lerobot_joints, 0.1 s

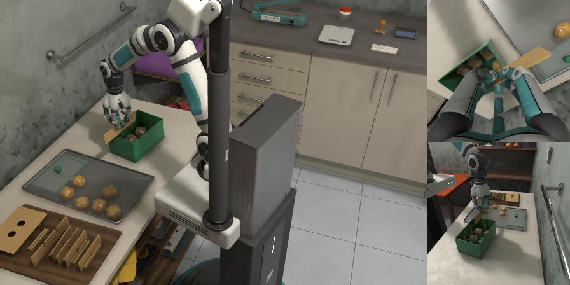R joints 7 25 105 1 51 -14, 578 -64 182, 0 1 -100, 99 11 0, 9, tips 0 -11 146, 13 -5 146, 7 11 146, -8 11 146, -13 -5 146. Torso joints 648. Base. Camera -548 920 1223, 45 -65 -62, -82 -57 0
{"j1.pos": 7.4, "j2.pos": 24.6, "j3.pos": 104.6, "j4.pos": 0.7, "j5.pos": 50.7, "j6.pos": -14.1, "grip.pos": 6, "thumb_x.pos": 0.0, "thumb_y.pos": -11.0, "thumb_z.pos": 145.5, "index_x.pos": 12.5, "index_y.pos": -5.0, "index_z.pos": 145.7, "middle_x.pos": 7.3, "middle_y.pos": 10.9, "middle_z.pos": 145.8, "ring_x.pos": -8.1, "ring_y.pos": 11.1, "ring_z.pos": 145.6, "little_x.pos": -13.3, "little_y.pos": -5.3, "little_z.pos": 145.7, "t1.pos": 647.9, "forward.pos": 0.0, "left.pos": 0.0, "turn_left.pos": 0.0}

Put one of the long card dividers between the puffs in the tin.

{"j1.pos": 12.8, "j2.pos": 27.1, "j3.pos": 101.0, "j4.pos": 0.4, "j5.pos": 51.6, "j6.pos": -18.3, "grip.pos": 0, "thumb_x.pos": 0.0, "thumb_y.pos": -10.9, "thumb_z.pos": 145.4, "index_x.pos": 9.8, "index_y.pos": -2.8, "index_z.pos": 144.1, "middle_x.pos": 5.9, "middle_y.pos": 8.1, "middle_z.pos": 144.3, "ring_x.pos": -6.8, "ring_y.pos": 9.3, "ring_z.pos": 144.6, "little_x.pos": -10.6, "little_y.pos": -4.0, "little_z.pos": 143.9, "t1.pos": 647.9, "forward.pos": -0.1, "left.pos": -0.1, "turn_left.pos": 0.0}
